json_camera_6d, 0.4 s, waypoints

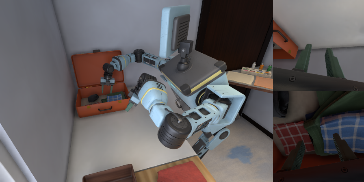R -251 6 1302, -14 89 43, 97 3 26, 60. L -46 93 887, -49 69 54, -23 49 -84, 30. Base. Camera 773, -3 -86 -50
{"right": {"position": [-0.251, 0.006, 1.302], "rotation": [-0.218, -0.447, 0.867, 0.965, 0.031, 0.259], "gripper": 0.060}, "left": {"position": [-0.046, 0.093, 0.887], "rotation": [0.842, 0.534, 0.080, -0.232, 0.492, -0.839], "gripper": 0.030}, "base": [0.000, 0.000, 0.000]}

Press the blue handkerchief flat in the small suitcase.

{"right": {"position": [-0.211, 0.012, 1.333], "rotation": [-0.212, -0.476, 0.853, 0.975, -0.050, 0.215], "gripper": 0.060}, "left": {"position": [-0.046, 0.094, 0.887], "rotation": [0.842, 0.534, 0.080, -0.232, 0.492, -0.839], "gripper": 0.030}, "base": [0.000, 0.000, 0.000]}
